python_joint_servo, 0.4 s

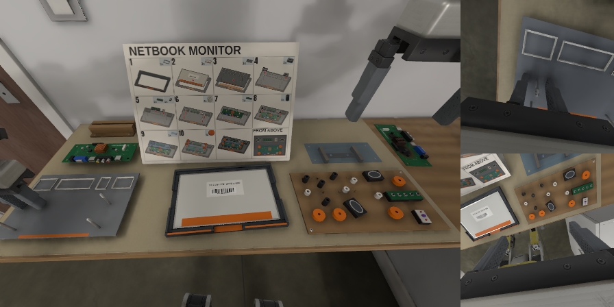R joints 137 53 -108 115 -57 97 -120, 344 -211 1112, 0 0 -100, 0 -100 0, 110. L joints 119 105 -122 117 -98 90 19, 285 464 884, 0 0 -100, 9 -100 0, 31. Torso joints 383. Base. Head 4 47. Camera 119 5 1256, 68 4 -73, 7 -100 0
right.servo_j([2.390, 0.929, -1.883, 2.015, -0.991, 1.696, -2.096])
right.gripper.move(0.110)
left.servo_j([2.075, 1.837, -2.132, 2.042, -1.716, 1.565, 0.334])
left.gripper.move(0.031)
torso.move(0.383)
base.move(0.000, 0.000, 0.000)
head.move(0.066, 0.821)

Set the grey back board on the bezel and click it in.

left.gripper.move(0.013)
